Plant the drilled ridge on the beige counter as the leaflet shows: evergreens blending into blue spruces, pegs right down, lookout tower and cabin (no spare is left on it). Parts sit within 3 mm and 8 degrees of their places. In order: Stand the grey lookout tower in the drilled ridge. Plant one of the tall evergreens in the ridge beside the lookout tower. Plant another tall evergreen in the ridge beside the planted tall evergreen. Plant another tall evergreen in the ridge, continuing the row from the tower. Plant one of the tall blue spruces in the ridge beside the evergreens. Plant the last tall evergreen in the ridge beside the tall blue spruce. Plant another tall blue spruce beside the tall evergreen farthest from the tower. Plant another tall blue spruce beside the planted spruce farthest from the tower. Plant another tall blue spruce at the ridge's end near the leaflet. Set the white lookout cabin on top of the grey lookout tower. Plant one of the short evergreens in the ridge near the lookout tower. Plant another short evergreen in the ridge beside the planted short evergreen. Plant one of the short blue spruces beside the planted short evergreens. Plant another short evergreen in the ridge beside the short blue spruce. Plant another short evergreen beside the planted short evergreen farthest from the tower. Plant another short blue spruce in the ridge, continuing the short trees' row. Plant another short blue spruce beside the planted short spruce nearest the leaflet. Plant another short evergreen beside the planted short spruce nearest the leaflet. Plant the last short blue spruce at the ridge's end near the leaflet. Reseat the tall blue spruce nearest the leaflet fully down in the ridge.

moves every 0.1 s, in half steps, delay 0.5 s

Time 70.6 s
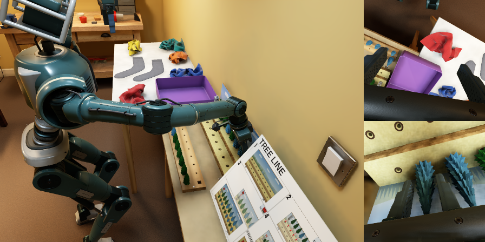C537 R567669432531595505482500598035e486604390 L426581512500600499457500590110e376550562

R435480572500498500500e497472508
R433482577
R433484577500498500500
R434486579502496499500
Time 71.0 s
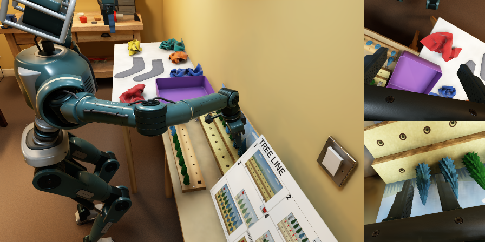C537 R557659434532594506482500598035e482599382 L426581511500600499457500590110e376550562

R434486579
R434486579501498502500e507476541
R434488579503496501500
R434492579
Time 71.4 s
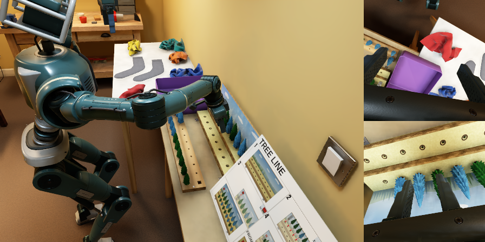C537 R542655451533594506480500598035e482593385 L426581511500600499457500590110e376550562

R434496579
R436502578500498500500
R436512578502496499500e504488567
R439524575502496499500
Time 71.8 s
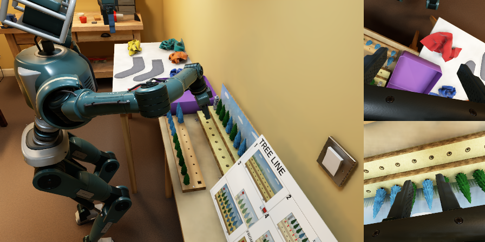C537 R527652468532594508478499598035e484589393 L426581512500600499457500590110e376550562

R451540560
R466552544502498499500
R482546522
R492532506
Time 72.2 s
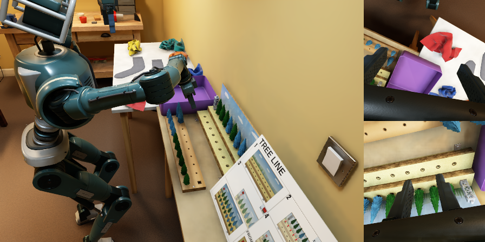C537 R513653486533594509476499597035e486586407 L426581512500600499457500590110e376550562

R498516501
hold
hold
hold
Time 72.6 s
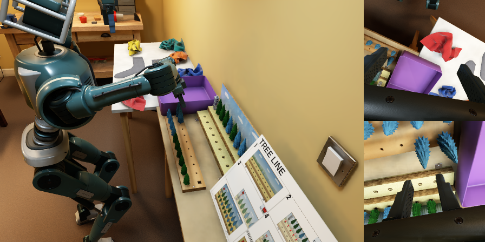C537 R504662496533594510475498597035e487589418 L426581512500600499457500590110e376550562

hold
R500520500
R499542498
R497554499
R497552499500498500497
R499542498
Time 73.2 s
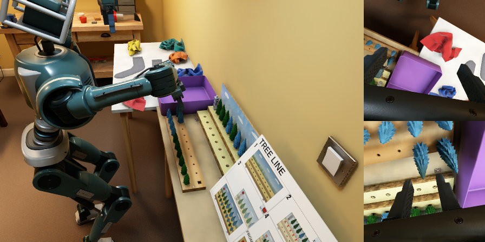C537 R504664496533594511475498597035e487590418 L426581512500600499457500590110e376550562

R500528500500500500497
R500514500
R498504501500500500497
hold
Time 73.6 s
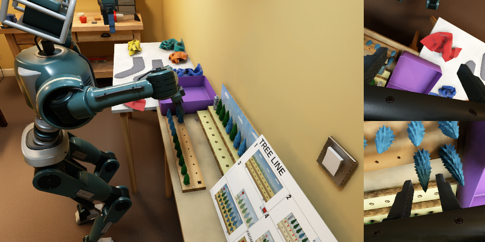C537 R504674496533594511475498597035e488595420 L426581512500600499457500590110e376550562

R500500500500500500497
R500498500
R500490500
R500480500
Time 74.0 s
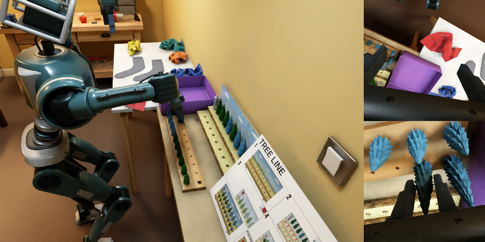C537 R504679496533594510475498597028e489598420 L426581512500600499457500590110e376550562

R500468500e496478495
R502460499e495474494
R505456493e496476482
R515456481499502503500e497480470
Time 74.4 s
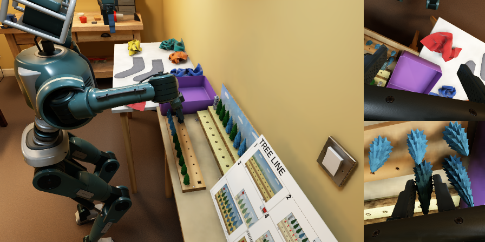C537 R504678496533594510475498597028e489597420 L426581512500600499457500590110e376550562

R533466455e497486453
R552478432e497494430
R559486420500502500500e495502422
R561490416e493504426
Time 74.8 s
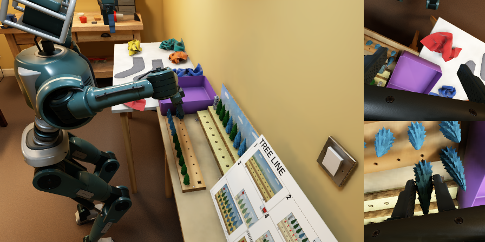C537 R504670495533594511474498597028e488592418 L426581512500600499457500590110e376550562

R561492416498502501500
R563490416
R562492414498502501500
R563492416500504500500
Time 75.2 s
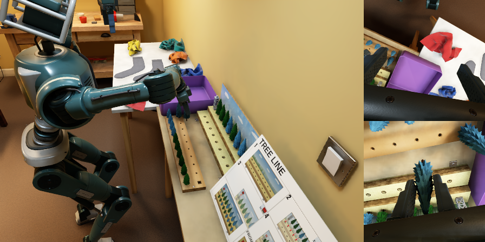C537 R514664482532594510476498597028e487591404 L426581511500600499457500590110e376550562

R563492416
R561492416498502501500
R564494417e487506469
R565492419498502501500e488504475
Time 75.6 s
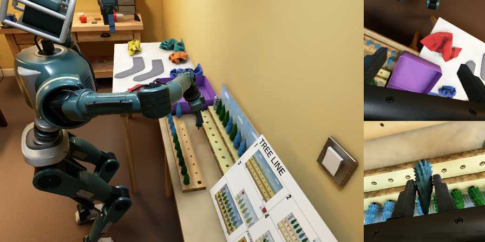C537 R528662463532594509477498597028e484593389 L426581512500600499457500590110e376550563

R566492416500504500500e494508483
R567492418
R569492422500502500500
R569494433498502501500
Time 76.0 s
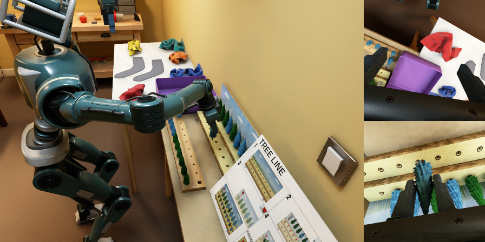C537 R542660444532594508479499598028e481596380 L426581511500600499457500590110e376550563

R566500457
R557506481
R538516495
R518522500
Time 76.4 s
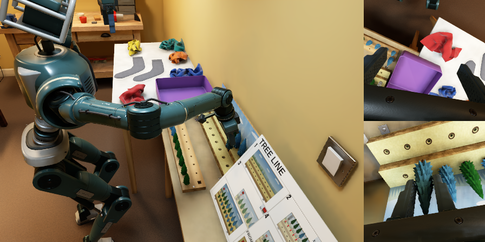C537 R557658426531595508480498598028e480598377 L426581511500600499457500590110e376550562

R505514502
R501504502
hold
hold
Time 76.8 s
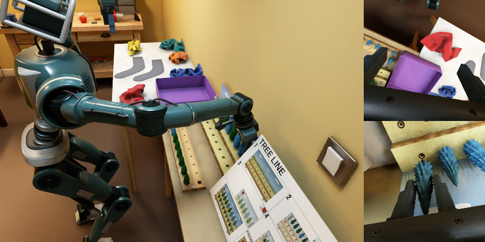C537 R569660420531595507481499598028e484601385 L426581512500600499457500590110e376550562

R500512500498502501500
R500522500
R500524500
R501522497
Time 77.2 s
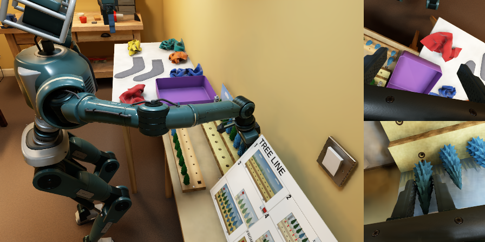C537 R570662420531595507481499598028e484602385 L426581512500600499457500590110e376550562

R501518497
R501516497
R501512497
R501508497
